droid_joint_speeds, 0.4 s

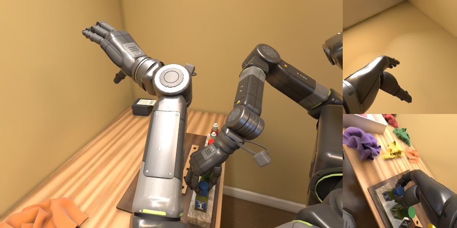R joints 131 -7 -100 105 81 -52 71, 339 214 138, 0 0 -100, 62 79 0, 22, tips 15 28 124, 24 63 125, 6 66 125, -10 42 56, -22 42 51. L joints 103 59 -55 113 19 -56 61, 604 275 488, 94 0 -34, -34 0 -94, 96, tips 15 12 123, 21 -106 124, 4 -106 125, -13 -107 122, -28 -104 102. Torso joints 174. Camera 199 527 574, 55 -68 -49, -78 -62 -2

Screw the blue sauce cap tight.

[-0.34, -0.30, 0.37, -0.15, -0.28, -1.24, 1.05, 0.92, -0.002, -0.016, 0.006, 0.002, 0.008, 0.003, 0.001, 0.009, 0.004, 0.001, 0.003, -0.002, 0.000, 0.000, 0.000, 0.01, -0.01, 0.00, 0.00, 0.01, -0.01, -0.01, 0.00, 0.000, 0.000, 0.000, 0.000, 0.000, 0.000, 0.000, 0.000, 0.000, 0.000, 0.000, 0.000, 0.000, 0.000, 0.000, -0.003]
